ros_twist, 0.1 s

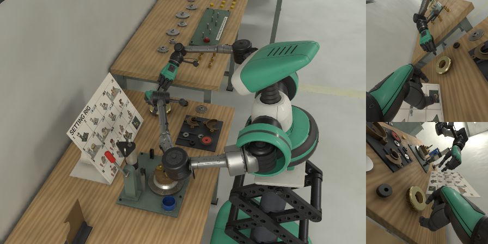R 598 -349 75, 32 25 -91, -9 97 24, 23, tips 15 20 124, 15 74 125, 6 43 74, -10 40 66, -21 39 59. L 576 -111 151, 30 -7 -95, -30 94 -16, 23, tips 15 -20 124, 15 -73 125, 6 -43 74, -10 -40 66, -21 -38 60. Base. Camera 87 1183 1321, 19 -71 -67, -96 -27 1

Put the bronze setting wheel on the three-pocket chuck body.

right_twist: {linear: {x: 0.002, y: -0.001, z: -0.003}, angular: {x: 0.00, y: 0.00, z: 0.00}}
right_gripper: {position: 0.023}
right_thumb: {thumb_x: 0.000, thumb_y: 0.000, thumb_z: 0.000}
right_index: {index_x: 0.000, index_y: 0.000, index_z: 0.000}
right_middle: {middle_x: 0.000, middle_y: 0.000, middle_z: 0.000}
right_ring: {ring_x: 0.000, ring_y: 0.000, ring_z: 0.000}
right_little: {little_x: 0.000, little_y: 0.000, little_z: 0.000}
left_twist: {linear: {x: 0.043, y: -0.179, z: -0.161}, angular: {x: -0.09, y: -0.19, z: -0.81}}
left_gripper: {position: 0.023}
left_thumb: {thumb_x: 0.000, thumb_y: 0.000, thumb_z: 0.000}
left_index: {index_x: 0.000, index_y: 0.000, index_z: 0.000}
left_middle: {middle_x: 0.000, middle_y: 0.000, middle_z: 0.000}
left_ring: {ring_x: 0.000, ring_y: 0.000, ring_z: 0.000}
left_little: {little_x: 0.000, little_y: 0.000, little_z: 0.000}
cmd_vel: {linear: {x: 0.000, y: 0.000}, angular: {z: 0.00}}
